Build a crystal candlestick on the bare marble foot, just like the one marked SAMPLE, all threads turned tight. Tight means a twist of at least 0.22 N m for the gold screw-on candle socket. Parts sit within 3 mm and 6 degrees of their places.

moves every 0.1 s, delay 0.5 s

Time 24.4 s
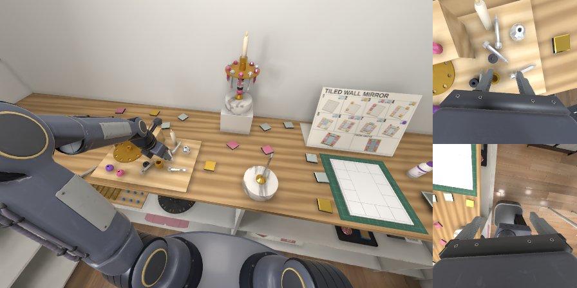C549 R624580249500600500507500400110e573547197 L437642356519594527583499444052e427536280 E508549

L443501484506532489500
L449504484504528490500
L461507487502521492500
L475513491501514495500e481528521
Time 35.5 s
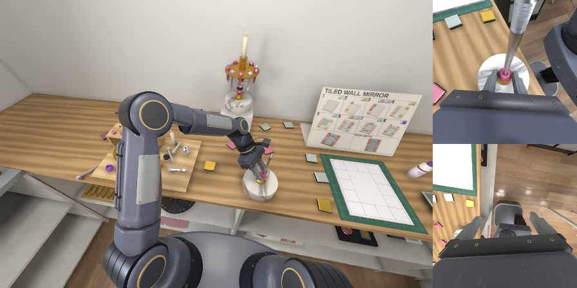C549 R624580249500600500507500400110e572547197 L547641330550577460438500421033e461554319 E508549

hold
hold
hold
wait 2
L493490504
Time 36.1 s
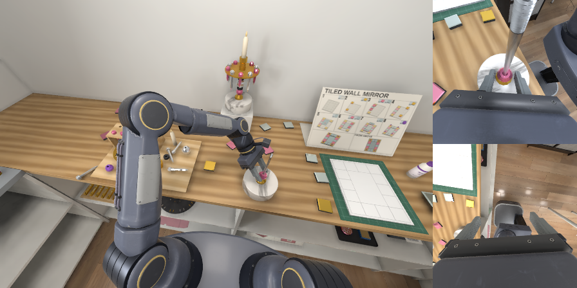C549 R624580249500600500507500400110e572547197 L547641330550577460438500421043e461554319 E508549

L486480509
L478475513500499500500
L471476514501496501500
L459487512503489504500
L446500509504482507500
L438508506504477509500e471477463
L431511507504474510500e473478459
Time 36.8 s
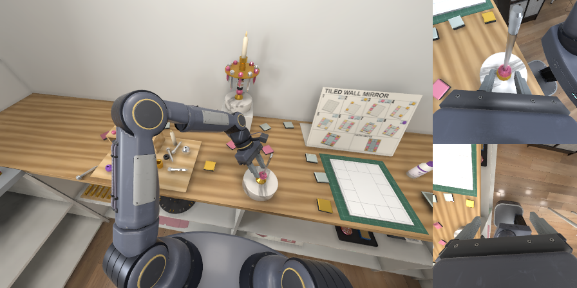C549 R624580249500600500507500400110e572547197 L542634334551577461439500421043e457551316 E508549

L430512506503474511500
L428513506502473512500
L428512506501473512500
L428512506500473512500
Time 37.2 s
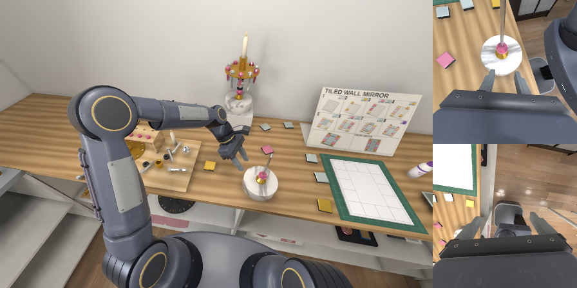C549 R624580249500600500507500400110e572547197 L520633338551583478460500408043e444542304 E508549

L428512505499473512500
L428512504498474512500
L427512504496473512500
L428511504495474511500
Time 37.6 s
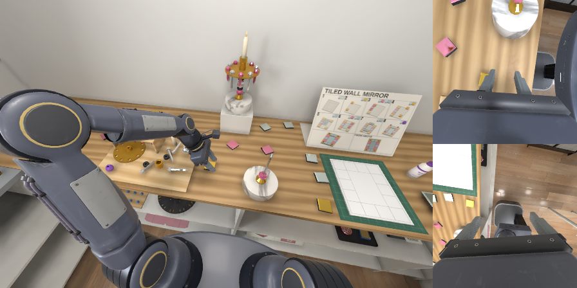C549 R624580249500600500507500400110e572547197 L490638341541591499499500400043e434537289 E508549

L426512504494473511500
L429511503494474510500
L430511502493474509500
L436510501493476508500
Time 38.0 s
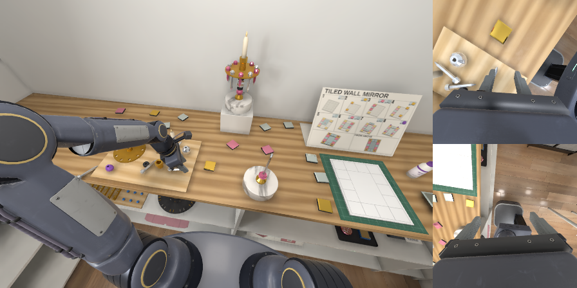C549 R624580249500600500507500400110e572547197 L459643343524597509538500408043e430535281 E508549

L450508501494481506500
L468505501496488504500
L484502501498494502500
hold
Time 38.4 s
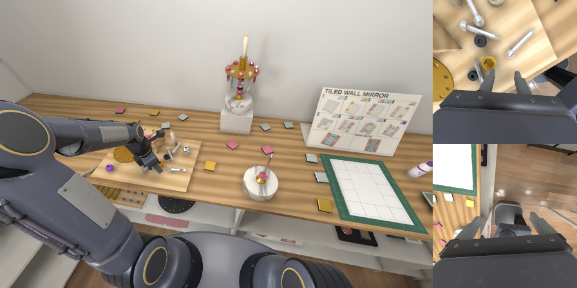C549 R624580249500600500507500400110e572547197 L429648344507600506571499430043e429536284 E508549

hold
hold
hold
hold
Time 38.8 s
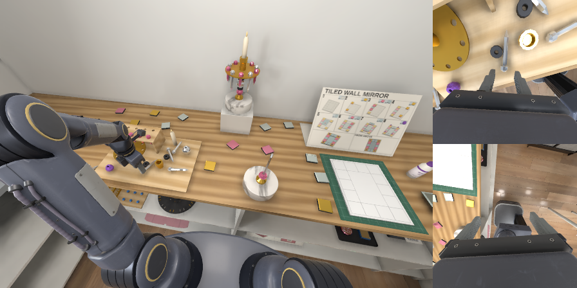C549 R624580249500600500507500400110e573547197 L413651345500600500584500446043e429539290 E508549

hold
L501500500
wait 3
L500509499500500500491e504502509
L500518499499499500500e504505515
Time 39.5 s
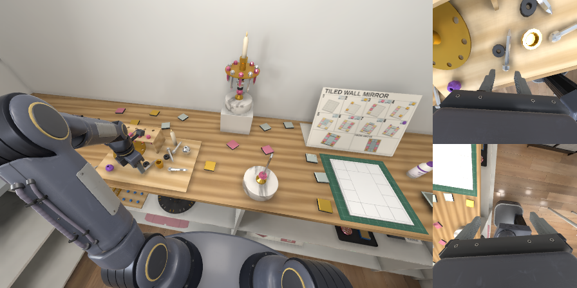C549 R624580249500600500507500400110e572547197 L413651345500600500584500446043e429539290 E508549

L500521499e502507516
L500518499
L500511499
hold
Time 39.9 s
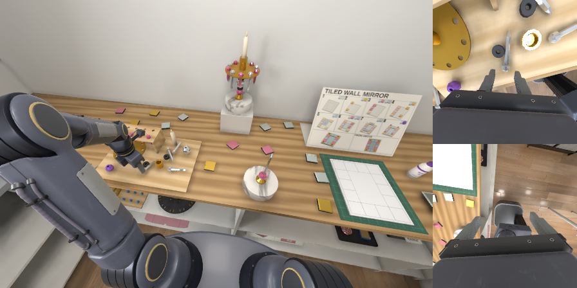C549 R624580249500600500507500400110e573547197 L414652345500600500584500446043e429539291 E508549

hold
hold
hold
hold
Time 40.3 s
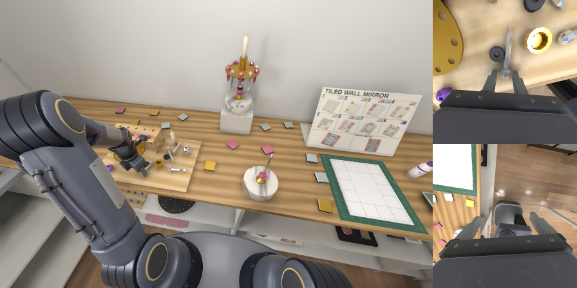C549 R624580249500600500507500400110e573547197 L414660345500600499584500446034e430542297 E508549

L500500500501500500482
hold
L500499499500500500500
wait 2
L499500500
hold
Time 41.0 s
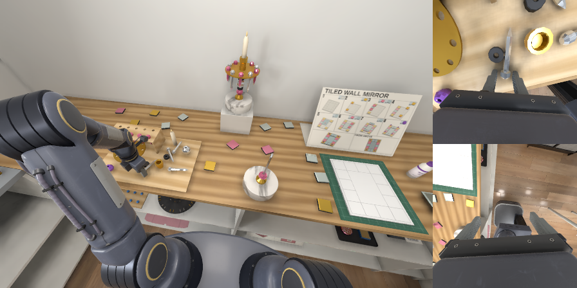C549 R624580249500600500507500400110e572547197 L414660345500600500584500446034e430542297 E508549

hold
L500500500500500500495
hold
hold
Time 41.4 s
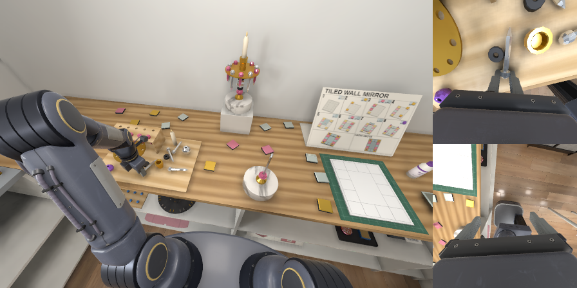C549 R624580249500600500507500400110e572547197 L414660345500600500584500446020e430542297 E508549

L500488499
L500476499
L503470498500503500500
L509473496500509500500
L520484492500520500500
L531496488500531500500
L539503486500538500500
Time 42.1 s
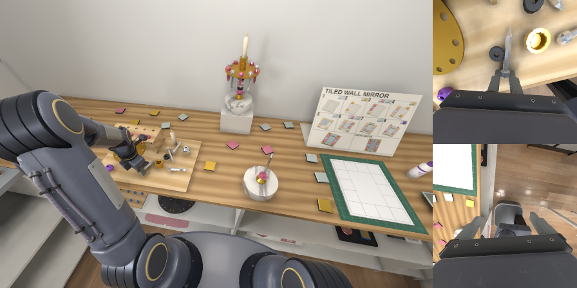C549 R624580249500600500507500400110e573547197 L414655345500600500584500446020e430540293 E508549

L543505484500542500500
L540506484500539500500
L534507487500533499500
L523513491500523499500
